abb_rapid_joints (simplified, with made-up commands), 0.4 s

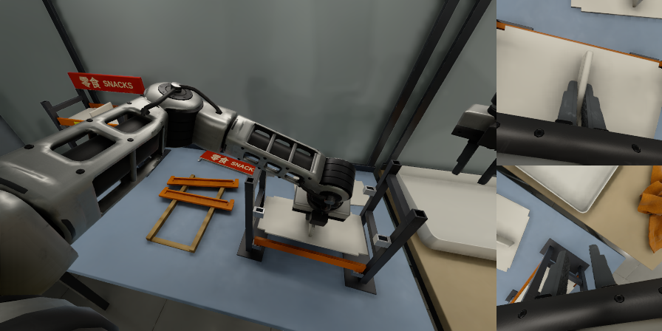R joints 98 30 -89 62 -92 100 61, 571 -246 284, 1 -11 -99, -50 -86 9, 28. L joints 89 13 -108 94 -114 72 96, 476 15 114, 34 5 -94, 15 -99 0, 8. Torso joints 443. Base. Head 24 39. Camera 118 35 546, 70 32 -63, 41 -91 0
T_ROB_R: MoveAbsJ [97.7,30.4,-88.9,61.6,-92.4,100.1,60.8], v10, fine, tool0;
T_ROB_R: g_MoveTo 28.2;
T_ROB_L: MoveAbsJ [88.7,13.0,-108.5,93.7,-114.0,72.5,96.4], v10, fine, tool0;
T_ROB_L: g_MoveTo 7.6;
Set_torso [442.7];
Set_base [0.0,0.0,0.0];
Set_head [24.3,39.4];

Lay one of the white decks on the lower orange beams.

T_ROB_R: MoveAbsJ [97.7,30.4,-88.9,61.7,-92.4,100.1,60.9], v10, fine, tool0;
T_ROB_L: MoveAbsJ [88.4,12.1,-111.1,97.2,-121.9,73.4,103.5], v40, fine, tool0;
T_ROB_L: g_MoveTo 0.0;
